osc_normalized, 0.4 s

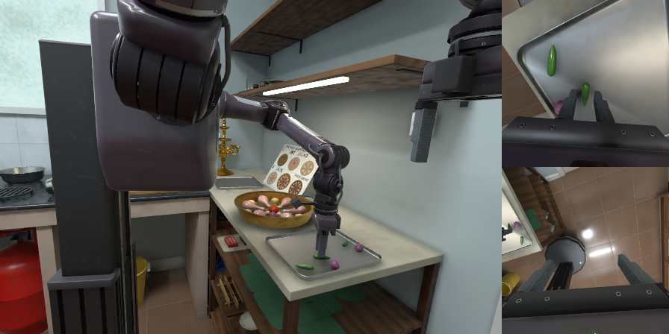R 421 -292 373, 0 0 -100, 0 -100 0, 110. L 459 102 35, -1 0 -100, 26 97 0, 29. Base. Camera 120 -542 410, 17 97 -19, 99 -16 5

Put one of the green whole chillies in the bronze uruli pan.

[0.000, 0.000, 0.000, 0.000, 0.000, 0.000, -1.00, 0.001, -0.003, -0.091, 0.001, 0.000, 0.006, 0.58, 0.000, 0.000, 0.000]
